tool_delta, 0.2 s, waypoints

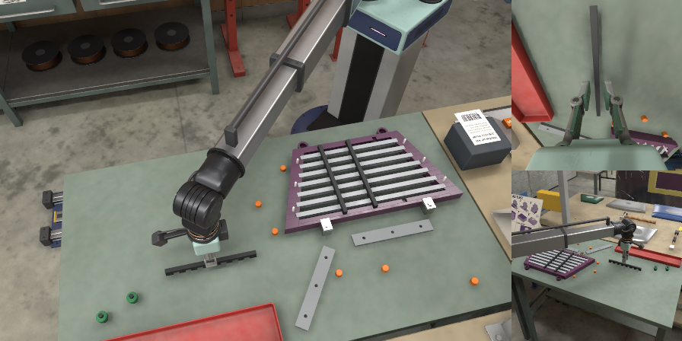R -110 908 395, 0 100 0, -22 0 98, 22. Base. Camera 965, -1 82 57, 100 1 0

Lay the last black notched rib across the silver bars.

R500500508500500500500 B500500500
